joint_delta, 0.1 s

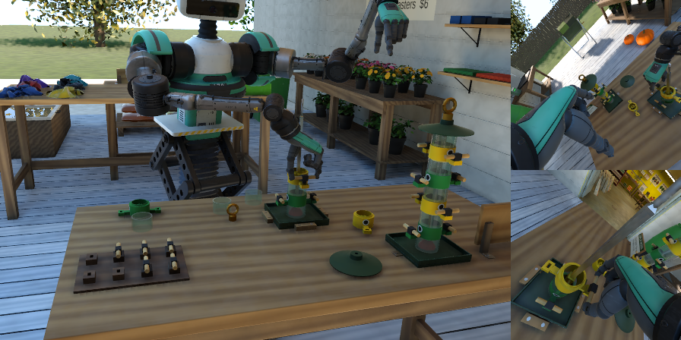R joints 84 23 -82 74 94 -56 -27, 565 35 149, -2 1 -100, 29 96 0, 39, tips 15 10 124, 15 83 126, 7 45 65, -10 43 57, -22 41 52. L joints 89 41 -25 79 68 -109 -6, 557 301 480, 0 -1 -100, -88 48 0, 72, tips 15 12 123, 15 -106 124, 6 -43 74, -10 -40 66, -21 -39 60. Torso joints 240. Base. Camera 1486 -736 546, -79 52 -31, 54 84 3

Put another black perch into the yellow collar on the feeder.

R495498499496498504496485t500507500i500493500m500500500r500500500l500500501 L500500500500500500500499t500500500i500500500m500500500r500500500l500500500 B500500500
